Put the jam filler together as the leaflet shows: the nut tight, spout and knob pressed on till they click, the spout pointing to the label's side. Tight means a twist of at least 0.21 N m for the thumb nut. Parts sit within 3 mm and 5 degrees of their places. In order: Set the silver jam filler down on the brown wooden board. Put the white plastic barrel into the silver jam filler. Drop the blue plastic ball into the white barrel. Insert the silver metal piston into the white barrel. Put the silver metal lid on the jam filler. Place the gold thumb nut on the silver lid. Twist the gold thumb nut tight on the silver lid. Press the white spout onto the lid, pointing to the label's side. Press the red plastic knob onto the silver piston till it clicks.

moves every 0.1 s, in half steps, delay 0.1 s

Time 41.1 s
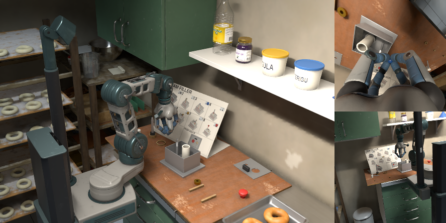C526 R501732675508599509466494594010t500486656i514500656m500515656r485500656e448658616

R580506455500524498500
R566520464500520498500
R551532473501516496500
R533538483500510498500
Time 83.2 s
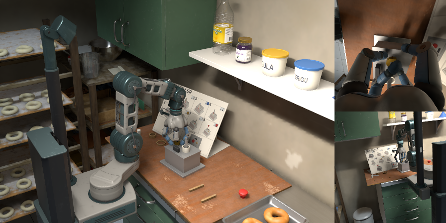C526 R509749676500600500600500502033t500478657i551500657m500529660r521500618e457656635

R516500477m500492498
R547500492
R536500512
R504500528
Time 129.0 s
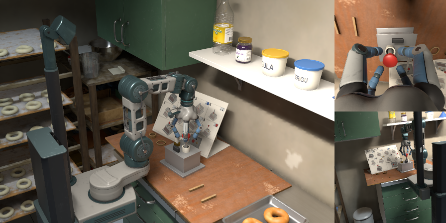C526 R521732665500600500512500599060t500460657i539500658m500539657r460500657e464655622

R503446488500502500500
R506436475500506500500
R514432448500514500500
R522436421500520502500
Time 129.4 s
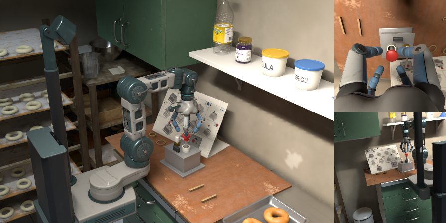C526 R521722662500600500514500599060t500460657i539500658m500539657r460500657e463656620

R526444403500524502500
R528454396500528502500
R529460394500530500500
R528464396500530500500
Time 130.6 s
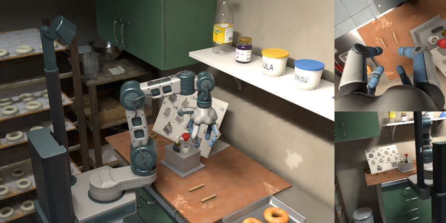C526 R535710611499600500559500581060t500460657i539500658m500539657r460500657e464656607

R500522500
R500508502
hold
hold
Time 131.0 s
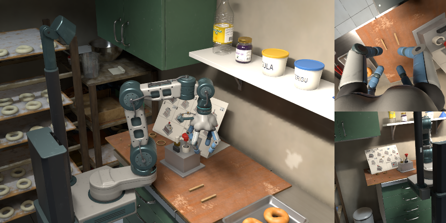C526 R535716610500600500560500580060t500460657i539500658m500539657r460500657e463656607

hold
hold
hold
hold
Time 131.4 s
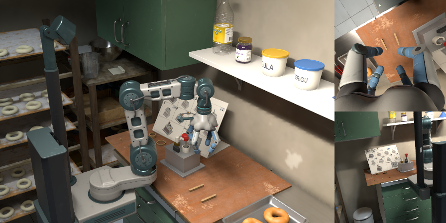C526 R535716610500600500560500580060t500460657i539500658m500539657r460500657e463656607

hold
hold
hold
hold
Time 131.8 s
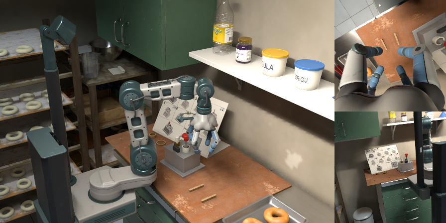C526 R535716610500600500560500580060t500460657i539500658m500539657r460500657e463656607

done
